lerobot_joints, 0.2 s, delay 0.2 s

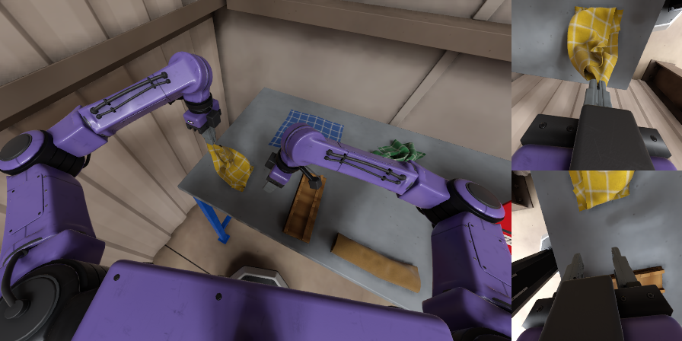R joints 76 31 103 116 -70 -101 41, 418 5 106, 8 26 -96, 95 -30 0, 50. L joints 89 51 103 103 -43 -127 -13, 500 214 177, 0 0 -100, -94 34 0, 2. Torso joints 748. Base. Head 9 56. Camera 121 11 602, 55 8 -83, 15 -99 0
{"right_j1.pos": 75.8, "right_j2.pos": 31.4, "right_j3.pos": 102.5, "right_j4.pos": 115.5, "right_j5.pos": -70.2, "right_j6.pos": -101.2, "right_j7.pos": 40.6, "right_grip.pos": 53, "left_j1.pos": 89.0, "left_j2.pos": 51.2, "left_j3.pos": 102.6, "left_j4.pos": 103.0, "left_j5.pos": -42.9, "left_j6.pos": -127.0, "left_j7.pos": -12.6, "left_grip.pos": 3, "t1.pos": 748.3, "forward.pos": 0.0, "left.pos": 0.0, "turn_left.pos": 0.0, "pan.pos": 8.7, "tilt.pos": 56.1}

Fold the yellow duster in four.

{"right_j1.pos": 72.6, "right_j2.pos": 39.3, "right_j3.pos": 108.6, "right_j4.pos": 123.4, "right_j5.pos": -72.0, "right_j6.pos": -95.2, "right_j7.pos": 37.0, "right_grip.pos": 53, "left_j1.pos": 100.4, "left_j2.pos": 47.7, "left_j3.pos": 99.1, "left_j4.pos": 99.7, "left_j5.pos": -30.8, "left_j6.pos": -133.3, "left_j7.pos": -6.5, "left_grip.pos": 3, "t1.pos": 745.5, "forward.pos": 0.0, "left.pos": 0.0, "turn_left.pos": 0.0, "pan.pos": 8.7, "tilt.pos": 55.9}
